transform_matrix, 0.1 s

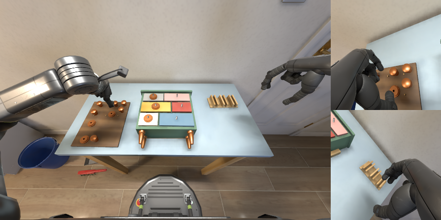R 380 -345 230, 0 0 -100, 94 33 0, 55, tips 15 12 125, 24 81 125, 6 82 125, -10 40 66, -22 39 59. L 459 234 113, 1 -1 -100, -92 -39 0, 29, tips 16 -17 107, 16 -77 108, 7 -44 74, -10 -40 66, -21 -39 60. Base. Head 0 46. Camera 132 -1 469, 60 0 -80, 0 -100 0
right matrix: -0.331 0.944 -0.003 0.380 0.944 0.331 -0.002 -0.345 -0.001 -0.003 -1.000 0.230; gripper: 0.055; thumb: 0.015 0.012 0.125; index: 0.024 0.081 0.125; middle: 0.006 0.082 0.125; ring: -0.010 0.040 0.066; little: -0.022 0.039 0.059
left matrix: 0.393 -0.919 0.006 0.459 -0.919 -0.393 -0.007 0.234 0.009 -0.002 -1.000 0.113; gripper: 0.029; thumb: 0.016 -0.017 0.107; index: 0.016 -0.077 0.108; middle: 0.007 -0.044 0.074; ring: -0.010 -0.040 0.066; little: -0.021 -0.039 0.060
base: 0.000 0.000 0.000
head: 0.001 0.800

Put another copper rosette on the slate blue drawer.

right matrix: -0.331 0.944 -0.003 0.381 0.944 0.331 -0.002 -0.344 -0.001 -0.004 -1.000 0.230; thumb: 0.015 0.011 0.125; little: -0.021 0.039 0.059
left matrix: 0.624 -0.781 -0.001 0.455 -0.781 -0.624 0.002 0.261 -0.002 -0.001 -1.000 0.086; thumb: 0.016 -0.016 0.107; middle: 0.007 -0.043 0.073; little: -0.021 -0.040 0.059
